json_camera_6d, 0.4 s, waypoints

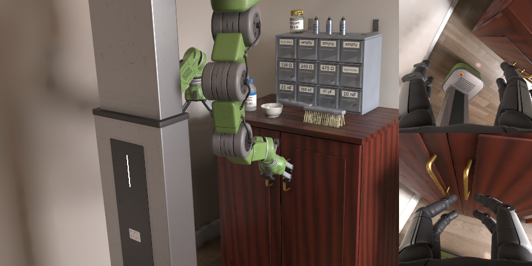R 295 154 1909, 36 40 84, 90 8 -42, 29, tips 18 -23 146, 18 22 146, -18 22 146, -18 -23 146. L -6 -46 2080, 5 96 29, 99 -2 -11, 126, tips 18 74 147, 18 -74 147, -18 -74 147, -18 74 147. Camera 1349, -5 -96 -29
{"right": {"position": [0.295, 0.154, 1.909], "rotation": [0.237, -0.912, 0.334, 0.902, 0.079, -0.424], "gripper": 0.029, "thumb": [0.018, -0.023, 0.146], "index": [0.018, 0.022, 0.146], "middle": [-0.018, 0.022, 0.146], "ring": [-0.018, -0.023, 0.146]}, "left": {"position": [-0.006, -0.046, 2.080], "rotation": [0.102, -0.292, 0.951, 0.993, -0.021, -0.113], "gripper": 0.126, "thumb": [0.018, 0.074, 0.147], "index": [0.018, -0.074, 0.147], "middle": [-0.018, -0.074, 0.147], "ring": [-0.018, 0.074, 0.147]}}

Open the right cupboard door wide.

{"right": {"position": [0.322, 0.157, 1.964], "rotation": [0.223, -0.923, 0.314, 0.902, 0.073, -0.426], "gripper": 0.030, "thumb": [0.018, -0.023, 0.146], "index": [0.018, 0.023, 0.147], "middle": [-0.018, 0.023, 0.147], "ring": [-0.018, -0.023, 0.147]}, "left": {"position": [-0.006, -0.045, 2.080], "rotation": [0.102, -0.293, 0.951, 0.993, -0.021, -0.113], "gripper": 0.126, "thumb": [0.018, 0.074, 0.147], "index": [0.018, -0.074, 0.147], "middle": [-0.018, -0.074, 0.147], "ring": [-0.018, 0.074, 0.147]}}
